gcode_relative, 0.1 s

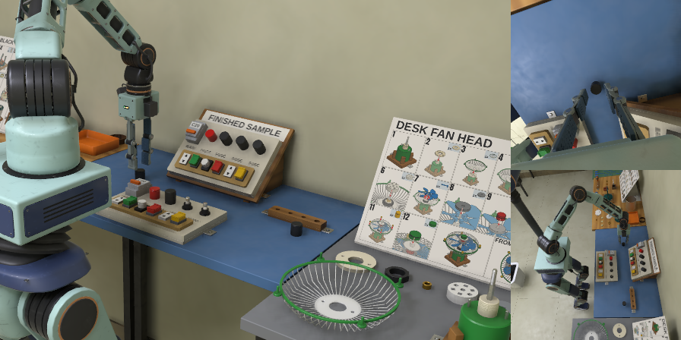R 522 205 58, 0 0 -100, 100 0 0, 40. Base. Camera -805 -987 704, 79 50 -35, 54 -84 5

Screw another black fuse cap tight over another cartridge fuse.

G91 G1 X-0.6 Y-0.3 Z-7.5
